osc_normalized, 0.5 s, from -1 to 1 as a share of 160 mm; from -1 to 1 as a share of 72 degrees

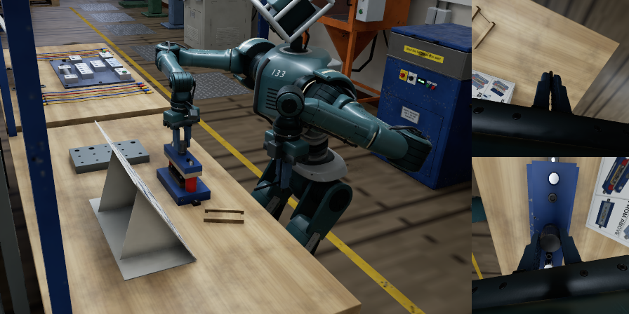R 384 -64 158, 0 0 -100, 95 30 0, 29. L 289 400 241, 0 0 -100, -18 98 0, 5. Base. Camera 859 1292 809, -40 -81 -43, -90 43 4

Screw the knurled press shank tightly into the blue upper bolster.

[0.001, 0.001, -0.002, 0.003, -0.006, -0.827, 1.00, 0.000, 0.000, 0.000, 0.000, 0.000, 0.000, 1.00, 0.000, 0.000, 0.000]
